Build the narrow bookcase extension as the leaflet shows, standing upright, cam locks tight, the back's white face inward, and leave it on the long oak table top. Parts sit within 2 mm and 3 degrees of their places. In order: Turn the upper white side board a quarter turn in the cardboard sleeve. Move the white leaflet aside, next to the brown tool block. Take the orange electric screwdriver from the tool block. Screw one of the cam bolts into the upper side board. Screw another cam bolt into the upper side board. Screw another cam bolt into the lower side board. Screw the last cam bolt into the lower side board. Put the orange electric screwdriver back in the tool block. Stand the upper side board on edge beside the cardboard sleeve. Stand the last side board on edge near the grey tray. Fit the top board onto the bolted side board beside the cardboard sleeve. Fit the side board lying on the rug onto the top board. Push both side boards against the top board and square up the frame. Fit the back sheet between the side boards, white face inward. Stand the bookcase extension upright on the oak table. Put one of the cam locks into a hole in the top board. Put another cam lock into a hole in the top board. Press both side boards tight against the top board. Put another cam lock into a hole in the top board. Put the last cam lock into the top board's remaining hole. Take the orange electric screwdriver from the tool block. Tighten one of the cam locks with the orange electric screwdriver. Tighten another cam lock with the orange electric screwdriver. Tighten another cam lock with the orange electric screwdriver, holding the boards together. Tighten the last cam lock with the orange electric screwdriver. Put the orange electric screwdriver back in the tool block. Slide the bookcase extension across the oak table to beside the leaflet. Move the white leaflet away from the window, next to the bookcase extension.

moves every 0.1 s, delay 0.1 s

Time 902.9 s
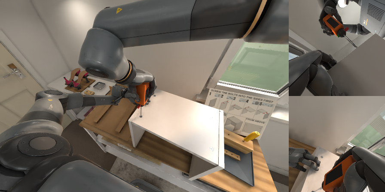C545 R499570324504600503573495569034t503519621i525567625m506574626r486561621e560504277 L501614347578545456462589524066t516494624i527412625m506412624r487460567e413577315 E522545

R502507503 L502514499501501505500
R502501503 L501508500504501510500
R501495504 L499504500506501512500t503474498
R500489503 L498503501506500512500t503478498m500528492
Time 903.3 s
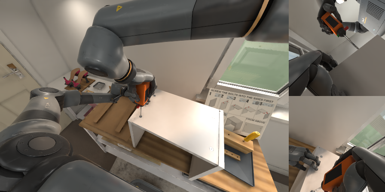C545 R499569323504600502573496568035t506519622i525567625m506573626r486561621e560504276 L501612346574553457455585528055t517488624i527417625m506417624r487460567e411574315 E522545

R500486503t510533491m500485495 L496501501505500511500t503481498i498527494
R500486502 L494498503505500511500t502484498i498523495m500522493
R500487502t506534490i498478492m500486495 L492497503505500510500t501490498i498517495m500517494
R499489502 L490495505505499509500t500497499i499510497m500509497
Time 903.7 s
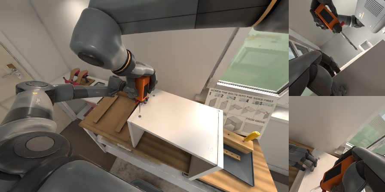C545 R499563323504600502574496568035t509518622i525568625m506572626r486561621e560502274 L499608347565566462444575534028t519475623i526431623m506431621r487460567e407566314 E522545

R498494502t506533491 L483494509503500506500t500503500i499505499m500503499
L476493513502500503500t499511501i500501500m500498501
R498501500 L474494514t498517501i501493502m500485504
Rt506533491i498479493 L476494514t498515501i502482503m500481505
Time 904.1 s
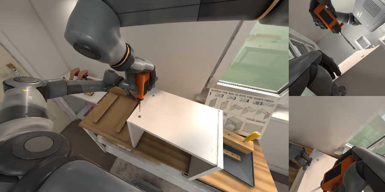C545 R499561323504600502574496568035t507518622i525568625m506572626r486561621e560501273 L491605350560572465438569537028t518480623i525436622m506434620r487460567e405560311 E522545

L482495511t499510500i502481502m500483503
L488497508t500505500i501485501m500490501
L494499504
Li500497500
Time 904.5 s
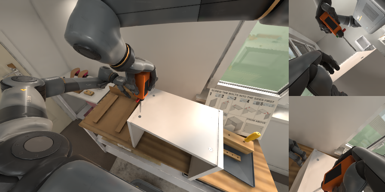C545 R499561323504600502574496568035t505519621i525567625m506573626r486561621e560501273 L484603355560572465438569537060t517492624i527416625m506415624r487460567e404559311 E522545

hold
hold
hold
hold
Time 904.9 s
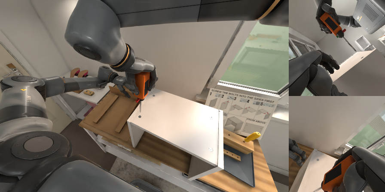C545 R499561323504600502574496568035t505519621i525567625m506573626r486561621e560501273 L484603355560572465438569537062t517493624i527414625m506414624r487460567e405559311 E522545

R501500498t507532492
R500500497
R499500496 L501502499
hold
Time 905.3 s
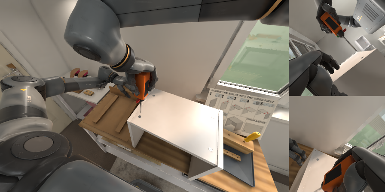C545 R499561322504600502574496568034t504519621i525567625m506573626r486561621e560501273 L484603355560572465438569537062t517493624i527414625m506414624r487460567e405559311 E522545

hold
hold
R507497504
R515495509
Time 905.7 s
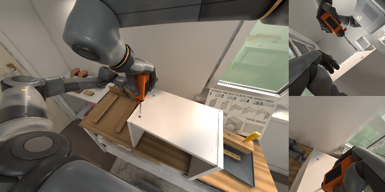C545 R499561322504600502573496568034t504519621i525567625m506573626r486561621e560501273 L484603354560572465438569537062t517493624i527414625m506414624r487460567e405559311 E522545

R526497515500501500500
R535499520
R542500524
R546499526500501500500
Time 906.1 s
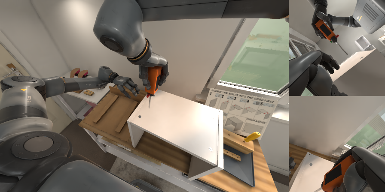C545 R511559330504600502574496567034t504519621i525567625m506573626r486561621e568501272 L484603354560572465438569537062t517493624i527414625m506414624r487460567e405559311 E522545

R548499524
R549499521
R550499518501501500500
R551499515
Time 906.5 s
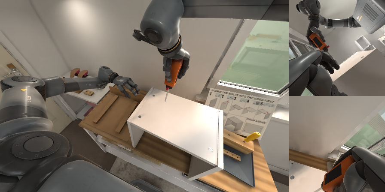C545 R533559340504600502575496566034t504519621i525567625m506573626r486561621e581504269 L484603354560572465438569537062t517493624i527414625m506414624r487460567e405559311 E522545

R552500513500501500500
R553500511
R553500509500501500500e524503482
R553499507e522503480
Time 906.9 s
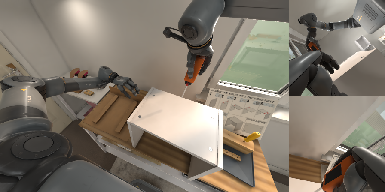C545 R556559345503600502576496565034t504519621i525567625m506573626r486561621e594507263 L484603354560572465438569537062t517493624i527414625m506414624r487460567e404559311 E522545

R552499504 Le500494500
R553500501500501500500
R553499499
R554500497501502499500t507532492
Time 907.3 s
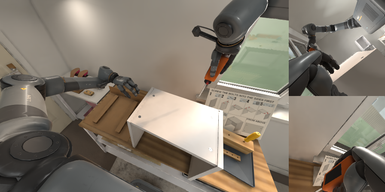C545 R580559347503600502577496564034t504519621i525567625m506573626r486561621e604509255 L484603355560572465438569537062t517493624i527414625m506414624r487460567e405558311 E522545

R554499495
R553500493500501500500
R552499490
R551499487
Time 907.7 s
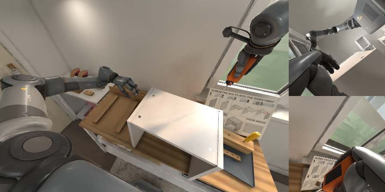C545 R603559345504600502578496563034t503519621i525567625m506573626r486561621e613513245 L484603354560572465438569537062t517493624i527414625m506414624r487460567e405558311 E522545

R551499484
R550500482500501500500
R549500480e508505474
R549500479500501500500e507505474
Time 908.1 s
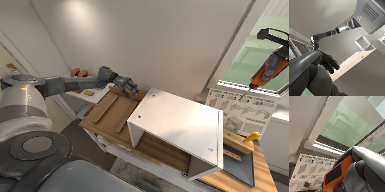C545 R626559337504600502578496562034t502519621i525566625m506573626r486561621e619518234 L484603354560572465438569537062t517493624i527414625m506414624r487460567e405558311 E522545

R547505478e507507477
R544513480e506508480
R532530487500501500500
R518545494
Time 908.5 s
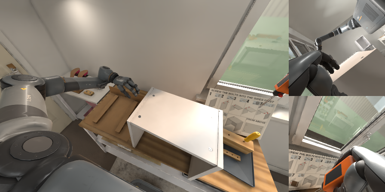C545 R646563329504600503579495561034t502519621i525566625m506573626r486561621e622521224 L484603355560572465438569537062t517493624i527414625m506414624r487460567e405558312 E522545

R509552499
R505554501
R503554501
R504554500
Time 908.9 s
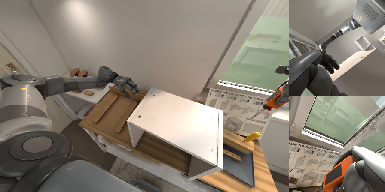C545 R650586328504600502579496561034t502519621i525566625m506573626r486561621e624526223 L484603354560572465438569537062t517493624i527414625m506414624r487460567e405558311 E522545

R505554499t510532492i499481493m500484495e502509510
R505554500e501509512
R504553501e501511515
R504552500
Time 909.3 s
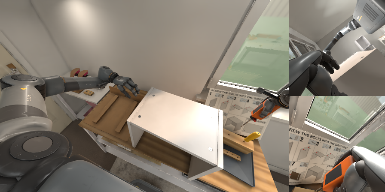C545 R652610328504600502579496561034t503519621i525566625m506573626r486561621e625531228 L484603354560572465438569537062t517493624i527414625m506414624r487460567e404558311 E522545

R503546500 L499501500
R502539500
R501529499
R500519499
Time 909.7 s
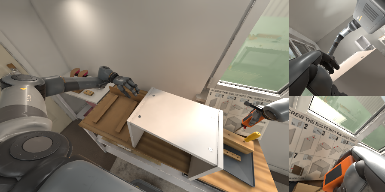C545 R654629328504600502579496561034t503519621i525567625m506573626r486561621e625538235 L484603354560572465438569537062t517493624i527414625m506414624r487460567e404558311 E522545

R500509499
R499502500
hold
hold
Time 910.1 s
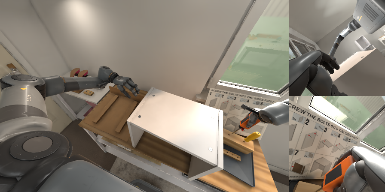C545 R654633328504600502579495561034t503519621i525567625m506573626r486561621e625540236 L484603354560572465438569537062t517493624i527414625m506414624r487460567e405558311 E522545

hold
hold
R499499500
R499498500
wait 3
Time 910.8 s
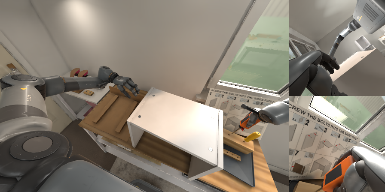C545 R654633328504600502579495561034t503519621i525567625m506573626r486561621e625540236 L484603354560572465438569537062t517493624i527414625m506414624r487460567e405558311 E522545

E492501
E470503
E438507
E405511
E380514
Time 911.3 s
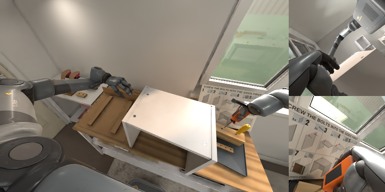C546 R642632344504600502572495569034t503519621i525567625m506573626r486561621e624539250 L471603352563572472434569530062t517493624i527414625m506414624r487460567e396558301 E516546

E369515
E374515
E394513
E427509
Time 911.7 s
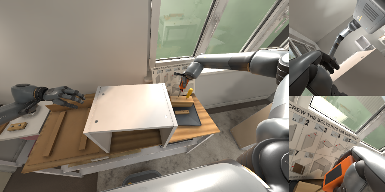C549 R565631400502600504527495596034t503519621i525567625m506573626r486561621e597538310 L413601320569572508428569493062t517493624i527414625m506414624r487460567e375557238 E485549

hold
hold
hold
hold
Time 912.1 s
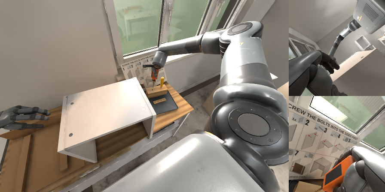C551 R521630411501600505502495600034t503519621i525567625m506573626r486561621e574538331 L394601296565572524432569475062t517493624i527414625m506414624r487460567e377556207 E471551

hold
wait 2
R499503499
R497507500
R497508500
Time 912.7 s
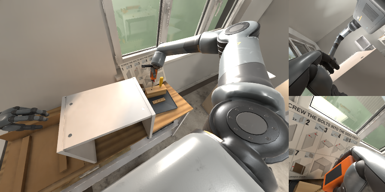C551 R520631411501600505502495600034t503519621i525567625m506573626r486561621e573538331 L393601295565572525432569475062t517493624i527414625m506414624r487460567e377556206 E471551

R498508500
R499507500
R500506500
R500503499
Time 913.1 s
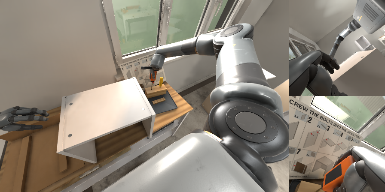C551 R519635411501600504502495600034t503519621i525567625m506573626r486561621e572540332 L393601295565572525432569475062t517493624i527414625m506414624r487460567e377556206 E471551

R500501499
hold
hold
R500507499
R500514499
